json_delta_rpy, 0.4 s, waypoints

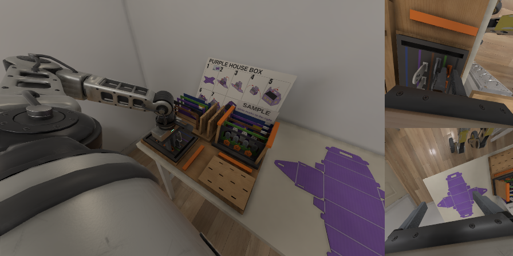R 342 -316 427, 0 0 -100, 0 100 0, 110. L 278 346 51, -1 0 -100, -99 -12 1, 14. Base. Head 43 45. Camera 99 56 483, 52 48 -71, 68 -73 0

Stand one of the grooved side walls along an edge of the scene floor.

{"right": {"position": {"x": 0.0, "y": -0.1, "z": -0.1}}, "left": {"position": {"x": 12.8, "y": -1.5, "z": 112.1}, "rotation": {"roll": 0.0, "pitch": -0.3, "yaw": 5.4}}}
